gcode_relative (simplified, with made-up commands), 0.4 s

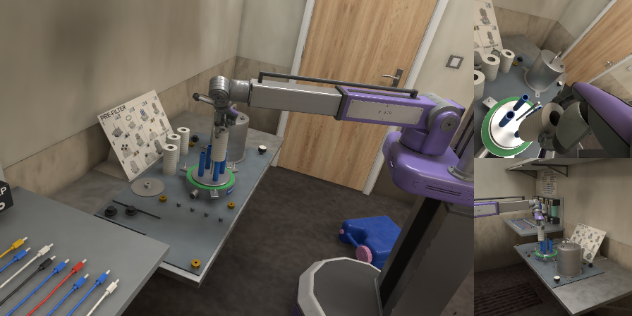R 785 92 996, -1 2 -100, -12 -99 -2, 51, tips 15 13 122, 24 78 123, 6 80 123, -8 29 64, -17 31 57. Base. Camera 532 1252 1555, 13 -86 -49, -96 -22 14

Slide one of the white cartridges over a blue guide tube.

G91 G1 X-0.1 Y-0.7 Z-7.4 A0.0 B0.0 C0.0 S35.6
